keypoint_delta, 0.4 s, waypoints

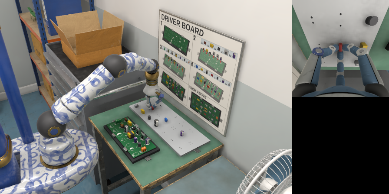R 28 858 1221, 0 100 1, -100 0 -5, 11, tips 0 -13 147, 12 7 147, -11 7 147. Base. Camera 879, 0 55 84, 100 1 0

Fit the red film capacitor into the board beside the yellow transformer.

R499490499490501500511501501t500503498i496497497m504497497 B500500500
